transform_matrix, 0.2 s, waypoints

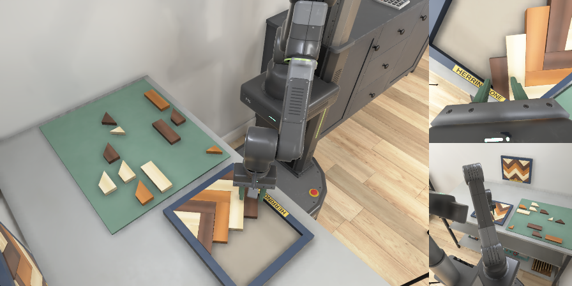R 478 268 50, 0 0 -100, 72 -70 0, 44. Base. Camera 889 605 855, -42 -52 -74, -78 63 0
matrix: 0.699 0.715 0.001 0.478 0.715 -0.699 -0.003 0.268 -0.001 0.003 -1.000 0.050; gripper: 0.044
base: 0.000 0.000 0.000

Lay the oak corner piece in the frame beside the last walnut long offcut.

matrix: 0.770 0.638 0.000 0.473 0.638 -0.770 -0.004 0.250 -0.003 0.003 -1.000 0.066
